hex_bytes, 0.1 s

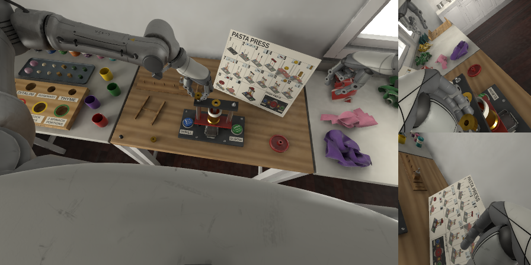R 434 427 352, 0 100 1, -45 -1 89, 14, tips 15 30 134, 17 72 136, 7 47 80, -11 44 72. L -5 514 384, 0 100 0, -99 0 14, 20, tips 16 -32 134, 26 -68 135, 7 -68 135, -11 -47 60. Base. Head 9 66. Camera 1581, 0 91 41, 100 0 0

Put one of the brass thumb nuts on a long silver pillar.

800800800800800800DD88008008008008008008008008008008008008027FE7FB800800800F29800800800800800800800800800800800800800800800800800
